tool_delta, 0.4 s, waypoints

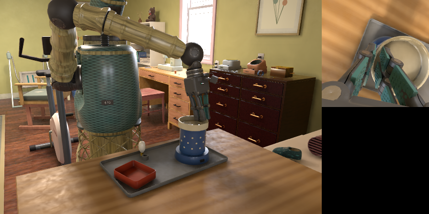R 154 286 897, 17 96 -21, -76 0 -65, 11. Camera 443, 0 27 96, 100 0 0

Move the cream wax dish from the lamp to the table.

R505501488499500500497
